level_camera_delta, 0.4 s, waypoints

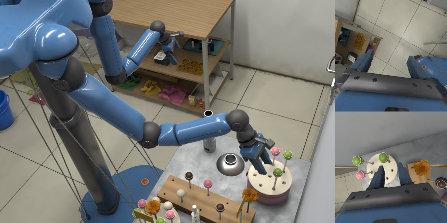R 230 1055 708, 42 87 -25, -54 2 -84, 38. L -82 1128 1507, 32 93 20, -17 26 -95, 94. Base. Camera 1290, -8 72 69, 99 11 0

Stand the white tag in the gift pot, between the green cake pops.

R394505451495502493500 L500500500 B500500500
